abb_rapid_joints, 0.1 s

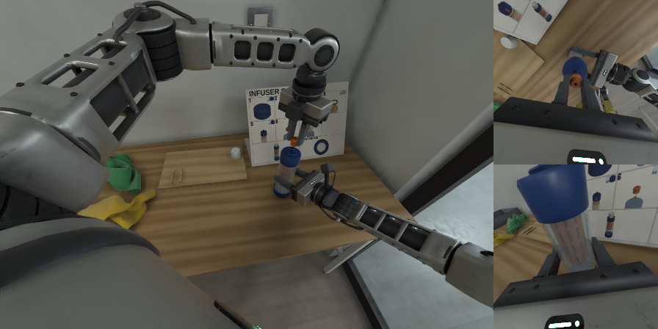R joints 60 13 -102 64 -146 -19 -149, 512 127 897, 32 92 -22, 94 -33 0, 55. L joints 99 27 -100 81 99 -85 36, 510 119 1052, 0 0 -100, -30 -95 0, 22. Torso joints 485. Base. Head 30 47. Camera 109 40 1358, 59 34 -73, 50 -86 0
T_ROB_R: MoveAbsJ [59.8,13.1,-102.1,64.1,-146.2,-19.0,-148.5], vmax, fine, tool0;
T_ROB_R: g_MoveTo 55.4;
T_ROB_L: MoveAbsJ [99.3,26.6,-100.0,81.0,99.0,-85.5,35.9], vmax, fine, tool0;
T_ROB_L: g_MoveTo 21.7;
Set_torso [484.8];
Set_base [0.0,0.0,0.0];
Set_head [30.2,46.7];

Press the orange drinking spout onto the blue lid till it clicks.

T_ROB_R: g_MoveTo 45.9;
T_ROB_L: MoveAbsJ [98.9,26.8,-100.2,81.2,98.7,-85.1,35.9], vmax, fine, tool0;
T_ROB_L: g_MoveTo 11.7;
